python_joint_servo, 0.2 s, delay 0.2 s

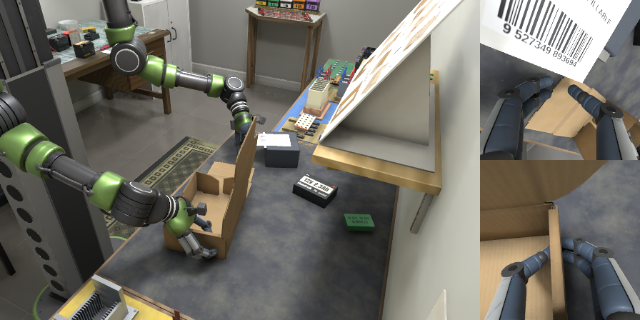R joints -4 -3 77 55 -55 44, 540 -119 28, 62 9 -78, 16 -99 1, 3, tips 0 -12 143, 12 8 144, -12 8 145. L joints 32 -2 76 65 -72 82, 475 284 34, 26 -26 -93, 65 -66 37, 23, tips 0 21 145, 12 -19 147, -12 -20 147. Torso joints 792. Base. Camera 814 -631 691, -30 77 -57, 92 39 3
right.servo_j([-0.073, -0.055, 1.336, 0.961, -0.952, 0.772])
right.gripper.move(0.003)
right.move_thumb(0.000, -0.012, 0.143)
right.move_index(0.012, 0.008, 0.144)
right.move_middle(-0.012, 0.008, 0.145)
left.servo_j([0.555, -0.038, 1.334, 1.139, -1.253, 1.427])
left.gripper.move(0.023)
left.move_thumb(0.000, 0.021, 0.145)
left.move_index(0.012, -0.019, 0.147)
left.move_middle(-0.012, -0.020, 0.147)
torso.move(0.792)
base.move(0.000, 0.000, 0.000)

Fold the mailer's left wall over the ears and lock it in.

right.servo_j([-0.069, -0.046, 1.310, 0.961, -0.951, 0.767])
right.gripper.move(0.000)
right.move_thumb(0.000, 0.006, 0.134)
right.move_index(0.012, -0.005, 0.139)
right.move_middle(-0.012, -0.006, 0.139)
left.servo_j([0.536, -0.022, 1.277, 1.157, -1.231, 1.398])
left.gripper.move(0.024)
left.move_middle(-0.012, -0.020, 0.146)
